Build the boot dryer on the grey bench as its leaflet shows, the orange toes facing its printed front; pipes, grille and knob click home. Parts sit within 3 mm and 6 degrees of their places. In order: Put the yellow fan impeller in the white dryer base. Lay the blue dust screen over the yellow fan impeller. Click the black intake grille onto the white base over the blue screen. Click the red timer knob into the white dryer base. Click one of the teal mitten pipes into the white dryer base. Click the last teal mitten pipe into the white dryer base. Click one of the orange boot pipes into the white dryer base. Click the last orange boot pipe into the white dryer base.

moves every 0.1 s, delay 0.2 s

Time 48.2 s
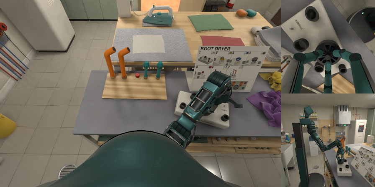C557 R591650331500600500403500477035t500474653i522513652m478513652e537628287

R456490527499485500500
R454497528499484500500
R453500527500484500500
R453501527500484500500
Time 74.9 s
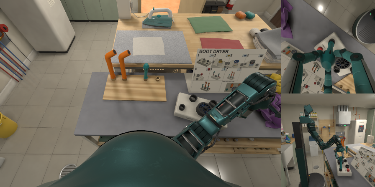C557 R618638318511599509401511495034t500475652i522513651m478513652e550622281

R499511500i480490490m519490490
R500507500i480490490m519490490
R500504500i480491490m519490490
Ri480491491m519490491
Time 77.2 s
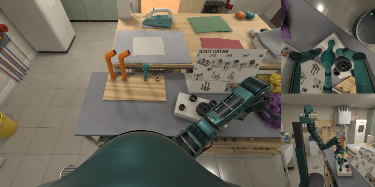C557 R618642318511599509401511495052t500466652i530517652m470517652e549623281

R500483500t500496500i504502500m496502500
R497471503500499500500t500496500
R490466510500498500500
R481470519499496500500
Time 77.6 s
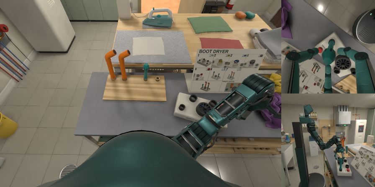C557 R618637318511599509401511495059t500462652i533519652m467519652e550622282

R471482529499493500500
R464493536500491500500
R460499537500490500500
R460500537500490500500
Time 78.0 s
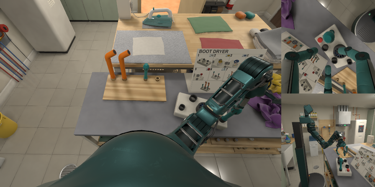C557 R609626328511599509402512487062t500460652i534520652m466520652e550617289

R460501536501490500500
R460502536501489500500
R459502536501489499500
R459502535501489499500
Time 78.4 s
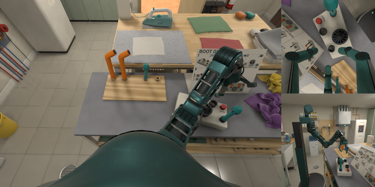C557 R589627347510599512405513470062t500460652i534520652m466520652e539619298

R458502535501489500500
R458503534501490500500
R458503533501490500500
R457503533501489500500
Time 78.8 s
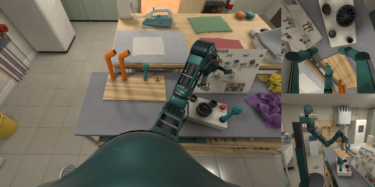C557 R570628362509599514412514455062t500460652i534520652m466520652e528619304

R457503533501488500500
R457503532501489499500
R456503531501489500500
R455504531502489500500
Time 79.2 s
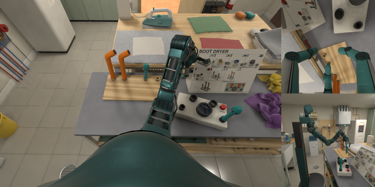C557 R552629376507598516421515441062t500460652i534520652m466520652e519618309

R456504530502489500500
R456505529502489500500
R455505529502489500500
R455507529502490499500
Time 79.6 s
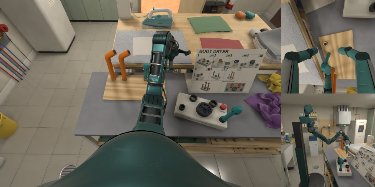C557 R532631390504598519432517429062t500460652i534520652m466520652e509615313

R456511527503490499500
R461514523503491500500
R473519516503494500500
R486518508502496500500
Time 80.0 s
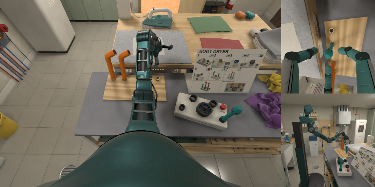C557 R513636402502598522443519420062t500460652i534520652m466520652e501612316

R496511502
hold
hold
hold
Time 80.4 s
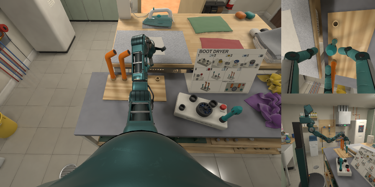C557 R509641404502597524446521418062t500460652i534520652m466520652e499613315

R500509501t500504500i497498500m504498500
R501519501i496498500
R501524500t500504500
R501523500t500503499i496497499m505497499
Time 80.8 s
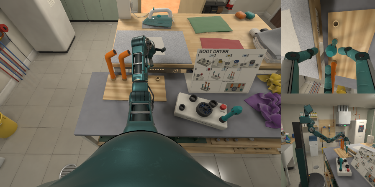C557 R509645405502597524446521418057t500463652i532518652m468518652e499615314

R500519500t500501500i499499500m502499500
R500513500t500506500i495497500m505497500
R500507499t500510501i492495501m508496501
Rm504498500
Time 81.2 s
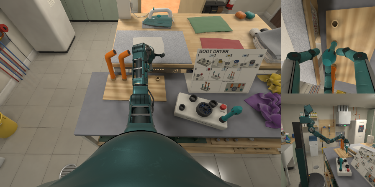C557 R510653405502597524446521418049t500466652i529517652m472516652e499617312

R500500500t500504500i496498500m504497500
Rt500502499i496498498m505497498
Rt500508496i489494494m513493494
R500499500t500510496i486492494m515492494
R500493500t500510496i486492494m515492494
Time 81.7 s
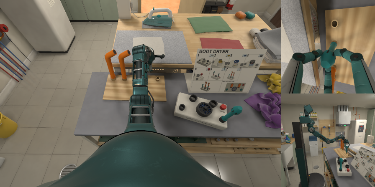C557 R510653404502597524446521418037t500473653i524514653m476514653e499617312

R500486500t500510496i486492494m515492494
R500480500i485492493m515491493
R500478500t500511496
R500485500i484491493m516491493
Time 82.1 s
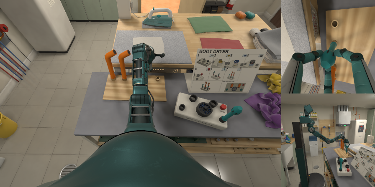C557 R510650404502597524446521418035t500475652i523513652m478513652e499616313

hold
R500500500m517490492
Rt500511495i483491492
R501498499t500512495i483490492m518490491
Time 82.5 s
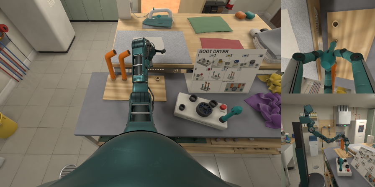C557 R510645404502597524446521418035t500475652i523513652m478513652e499615314

R506491494500502500500
R513484487499503500500i482490491m519490491
R522482476499504501500t500513495
R529485468499506501500
R533488463499507501500t500514494i480489490m520489490
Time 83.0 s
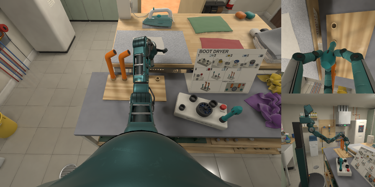C557 R514640400502597523444520420034t500475651i523513652m478513652e502617312

R534489462499507500500
R533490461499507500500
R532490461499507500500m520489490
R532491461499507500500
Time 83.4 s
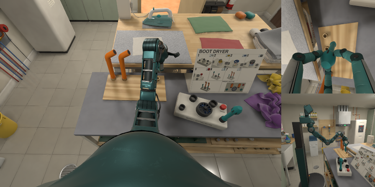C557 R528634384504597523435520426034t500476651i523513652m478513652e508623306

R533492460499507501500
R532492459499507501500
R532493459499508500500
R531494459499509500500
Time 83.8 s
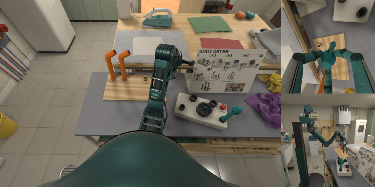C557 R542630367505597522428519433034t500476651i523513652m478513652e515628299

R530495459499509500500
R530497459499509500500
R529501461499508500500
R521508471499506500500
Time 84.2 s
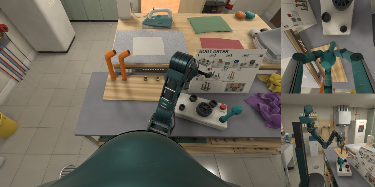C557 R555628349508597521420519443034t500476651i523513652m478513652e522631293

R512514483499504500500
R505510493
hold
hold
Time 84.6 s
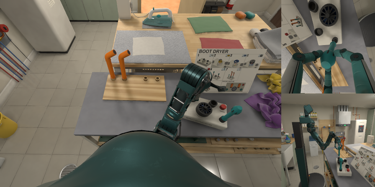C557 R563632338509598520415518450034t500476651i523513652m478513652e524634287

hold
R500500500
R500504500
R499510500
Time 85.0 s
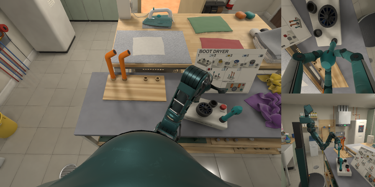C557 R563632338509598520415518450034t500476651i523513652m478513652e524634286

R499514500i480490491m521490490
R499513500m521490490
R500512500t500513495m521490490
R500512500m521490490
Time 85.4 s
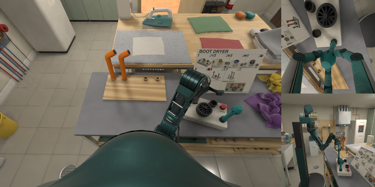C557 R563637338509598520415518450034t500476651i523513652m478513652e522636283

R500512500m521490490
R500512500i480490490m521490489
R499509500i480490490m521490489
Ri480490490m521490490
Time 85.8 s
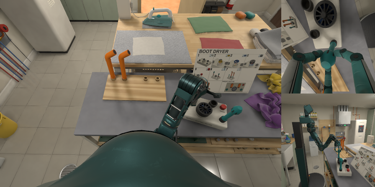C557 R563642338509598520415518450034t500476651i523513652m478513652e520639280

Ri480490491m521490490
Ri481490491m521490490
Ri481490491m521490490
R501503500i480490491m521490490
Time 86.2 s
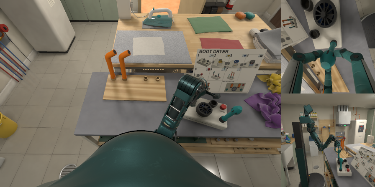C557 R563642338510597520416519450034t500476651i522513651m478513652e520639280

R501500500i480490491m521490490
R500498501i480490491m521490490
Ri480490491m521490490
Ri480490491m521490490
Ri480490491m521490490
